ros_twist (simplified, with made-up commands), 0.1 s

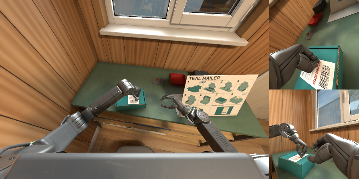R 393 -172 152, 20 87 -45, 80 12 59, 22, tips 13 22 105, 17 57 105, 4 57 105, -10 57 102, -23 59 92. L 482 -15 80, -4 4 -100, -78 63 6, 0, tips 11 -37 100, 21 -42 106, 3 -42 105, -10 -42 102, -23 -43 92. Base. Head 0 54. Camera 125 -1 655, 59 0 -81, 0 -100 0

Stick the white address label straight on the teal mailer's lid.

right_twist: {linear: {x: 0.000, y: 0.000, z: 0.000}, angular: {x: 0.00, y: 0.00, z: 0.00}}
right_gripper: {position: 0.023}
right_thumb: {thumb_x: 0.000, thumb_y: 0.000, thumb_z: 0.000}
right_index: {index_x: 0.000, index_y: 0.000, index_z: 0.000}
right_middle: {middle_x: 0.000, middle_y: 0.000, middle_z: 0.000}
right_ring: {ring_x: 0.000, ring_y: 0.000, ring_z: 0.000}
right_little: {little_x: 0.000, little_y: 0.000, little_z: 0.000}
left_twist: {linear: {x: -0.002, y: 0.073, z: 0.033}, angular: {x: -0.05, y: -0.02, z: -0.04}}
left_gripper: {position: 0.000}
left_thumb: {thumb_x: 0.000, thumb_y: 0.000, thumb_z: 0.000}
left_index: {index_x: -0.011, index_y: 0.012, index_z: -0.001}
left_middle: {middle_x: 0.000, middle_y: 0.000, middle_z: 0.000}
left_ring: {ring_x: 0.000, ring_y: 0.000, ring_z: 0.000}
left_little: {little_x: 0.000, little_y: 0.000, little_z: 0.000}
cmd_vel: {linear: {x: 0.000, y: 0.000}, angular: {z: 0.00}}
head: {pan: 0.00, tilt: 0.00}
